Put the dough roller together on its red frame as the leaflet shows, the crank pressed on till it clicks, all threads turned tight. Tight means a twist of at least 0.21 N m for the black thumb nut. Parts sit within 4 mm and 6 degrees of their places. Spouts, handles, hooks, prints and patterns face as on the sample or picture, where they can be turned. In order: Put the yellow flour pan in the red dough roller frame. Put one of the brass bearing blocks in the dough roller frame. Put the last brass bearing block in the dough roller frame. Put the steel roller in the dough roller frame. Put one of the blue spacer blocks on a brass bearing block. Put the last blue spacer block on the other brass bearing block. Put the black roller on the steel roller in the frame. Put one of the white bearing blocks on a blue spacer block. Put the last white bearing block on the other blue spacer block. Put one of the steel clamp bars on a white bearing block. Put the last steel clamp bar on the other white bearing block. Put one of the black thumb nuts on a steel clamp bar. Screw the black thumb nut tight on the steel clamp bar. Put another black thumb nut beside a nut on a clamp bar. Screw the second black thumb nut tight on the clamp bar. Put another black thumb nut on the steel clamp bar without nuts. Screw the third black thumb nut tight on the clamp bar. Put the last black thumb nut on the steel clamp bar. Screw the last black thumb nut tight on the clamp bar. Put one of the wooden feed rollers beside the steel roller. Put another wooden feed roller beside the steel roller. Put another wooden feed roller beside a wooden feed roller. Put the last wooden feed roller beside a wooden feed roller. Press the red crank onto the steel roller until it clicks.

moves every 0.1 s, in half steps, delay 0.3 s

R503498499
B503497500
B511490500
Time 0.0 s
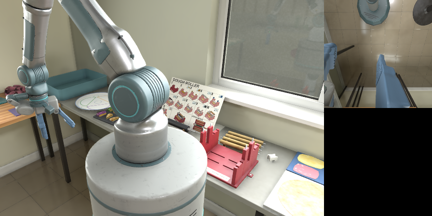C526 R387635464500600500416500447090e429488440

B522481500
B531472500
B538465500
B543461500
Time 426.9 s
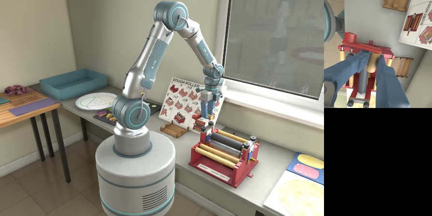C526 R565659551500600500573500568022e508527513

R583494435499496499500
R583494435
R585492435499496499500
R582492435
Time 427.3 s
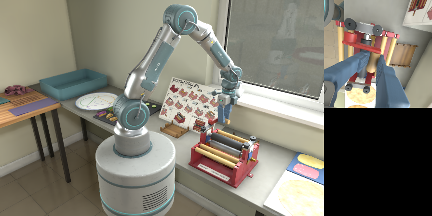C526 R584657537500600501571500570022e517530507

R583494436500496497500
R583494436500496497500
R582492436
R583492436499496499500
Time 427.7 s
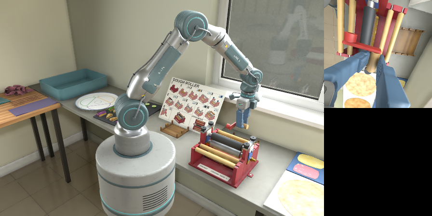C526 R602656523500600500569500572022e527535502

R581496438
R576508441499496499500
R569522446
R555544457500498497500
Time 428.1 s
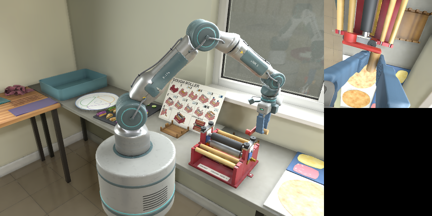C526 R621655509500600500567499574022e537542496

R540566470
R521584484
R506594495
R497590503
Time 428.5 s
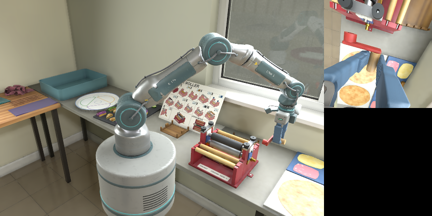C526 R635663498500600501566499575022e549554490

R491580508
R484558512
R481536514
R484514512500498500500
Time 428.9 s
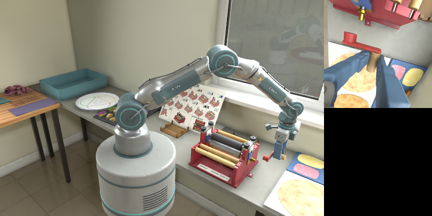C526 R638683497501600500566499575022e556565490

R488502508
R491496505
R494496505
hold
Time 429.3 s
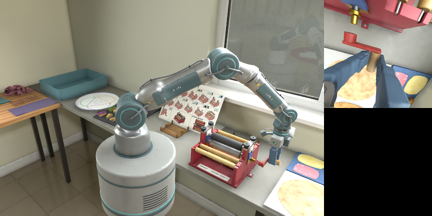C526 R635690499501600500565499576022e558568491

hold
hold
hold
hold
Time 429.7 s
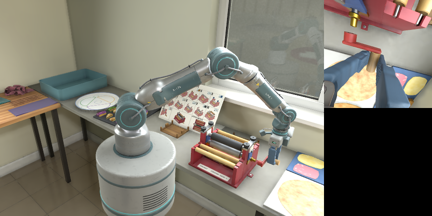C526 R634690500501600500565499576022e557568492

R496496501
R494496502
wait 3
R497496505
R497496508
R493494511
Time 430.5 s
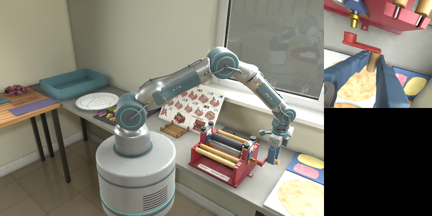C526 R634690500501600500565499576022e557567492

R488496510
R485496510
R487496509
R488496510501500502500
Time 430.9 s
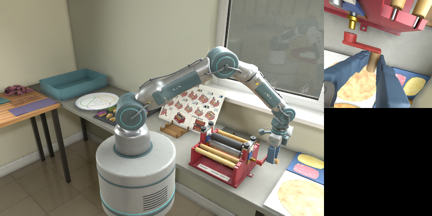C526 R633690501501600500565499576022e557567493

R485498510
hold
R494496502
hold
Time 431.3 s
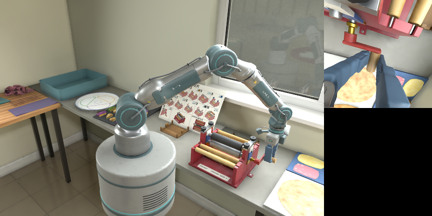C526 R631690503501600501565499576022e556566494

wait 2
R497496503
R494496505
R491496505
R488496508
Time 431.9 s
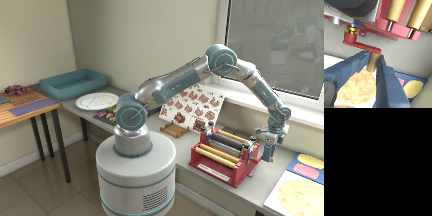C526 R630690504500600501565499576022e556565494

R487496509
R487498509
R484498509
R484498509
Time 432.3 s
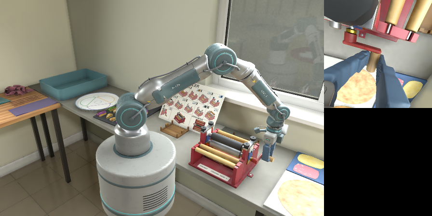C526 R629690505501600501565499576022e555564495

R482498510500502503500
hold
hold
hold
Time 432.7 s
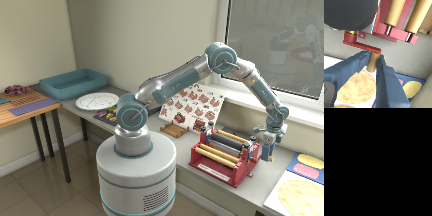C526 R629690505501600501565498576022e555563495

R481498511
hold
R478498514
R475500516
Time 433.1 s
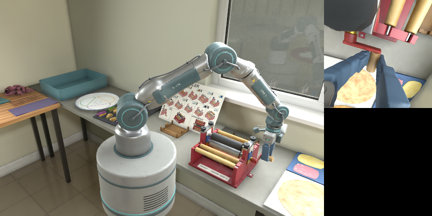C526 R629690506501600501565499576022e555563495

R471500519
R471502519
R471502519
hold
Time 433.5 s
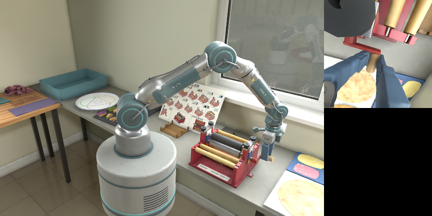C526 R628689506502600500564499576023e554562496

R471502519
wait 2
R473502517
R474502516
R477502514
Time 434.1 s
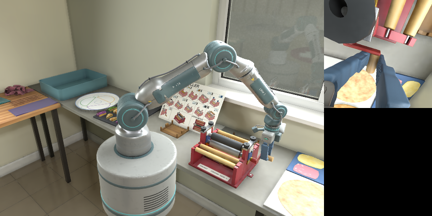C526 R628689506503600500564498577022e553562496

R482502510
R488502505501504504500
R494502502
R499502498500502503500
R502502496
R503500495
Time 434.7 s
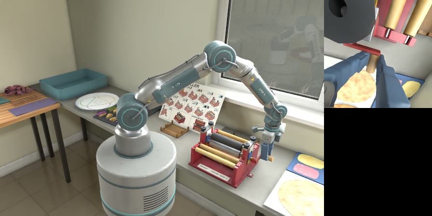C526 R628689506502600500564499577022e554562496

R503500495
hold
hold
R502498499
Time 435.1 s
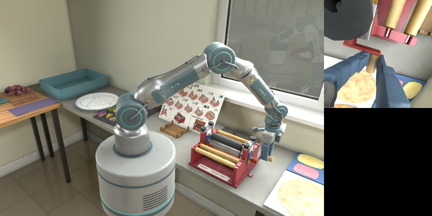C526 R628690506501600499565500576022e555564496

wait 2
R500498497
R499498498
R496498501
R494500502
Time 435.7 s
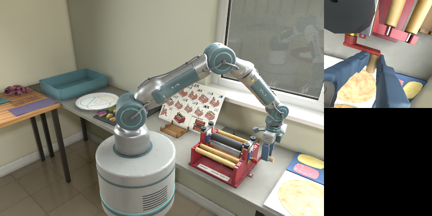C526 R628690505501600499565500576022e555564495

R494500502
R493500504
hold
hold
hold
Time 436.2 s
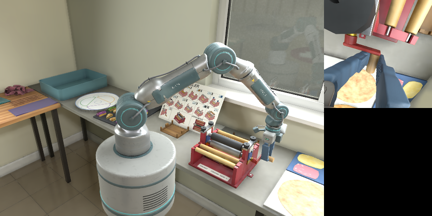C526 R628690505501600499565500576022e555564496

R494500502500502500506
R493500501501502502500
R493502501503502513500
R492506499503502526500
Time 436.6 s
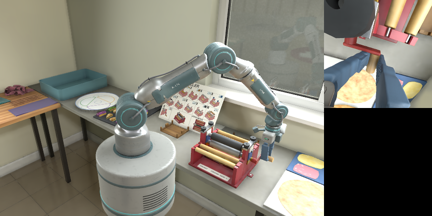C526 R628690506501600499565500576022e555564496

R492516496498504541500
R491522495492504546500
R492524494489504543500
R491520492490504537500
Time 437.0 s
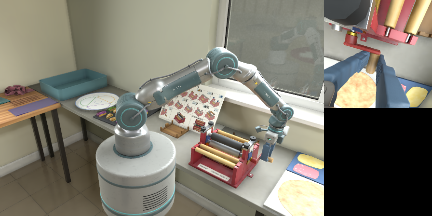C526 R627691506487599500565508575023e558568495

R491520489493506535510
R485526486497506527500
R480534483500504518500
R478532482508502506500
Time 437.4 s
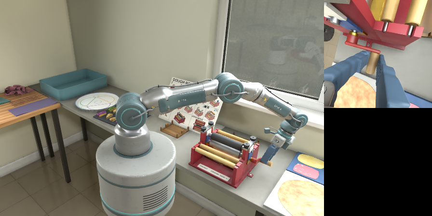C526 R626696504456590493562535570022e567595497

R477528481514500492500
R475516479516500485490
R477510481516500485500
R481506482515500486500
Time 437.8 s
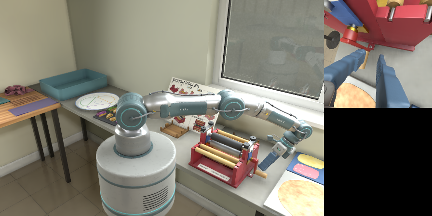C526 R623703501447585497560540570033e569613494

R481514482515500489500
R482518486512500492500
R484522488509500495510
hold
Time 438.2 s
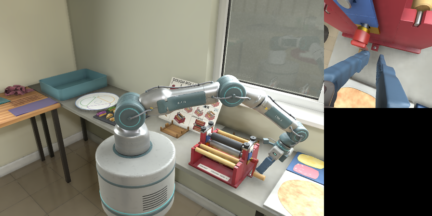C526 R619703497456590506563526573022e568595489

hold
R489526494
hold
R486526491509500498500
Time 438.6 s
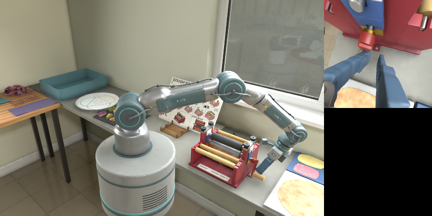C526 R619702496458591508563523574026e567591487

hold
hold
hold
R488524492
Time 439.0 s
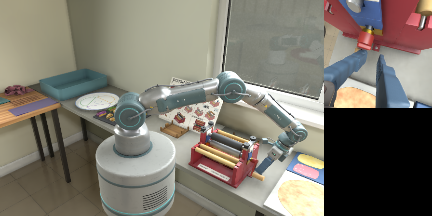C526 R619702496458590507563524574029e567591488

R489520494506500498500
R493510495504500499500
R497500497504500499500
R503486497504500499500
R510476499503500497500
R513470502
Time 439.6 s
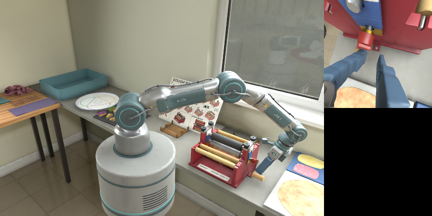C526 R619702496458590506563525574030e567591488

R510472502
R504480502500500500500
R503490500
R501494501
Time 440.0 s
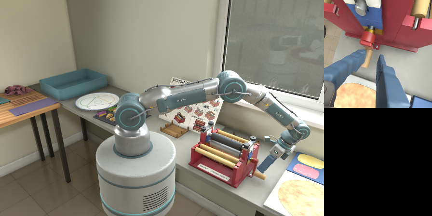C526 R621698496458591507563524574031e566590487

hold
hold
hold
R496498498500500500511
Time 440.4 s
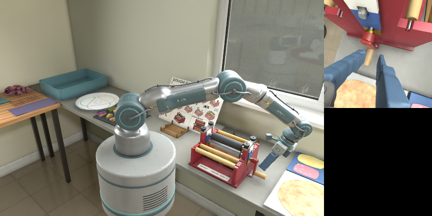C526 R622696496458590507563524574031e567590487

R497500497
R496506493
R495510491
R494516490
R492520491
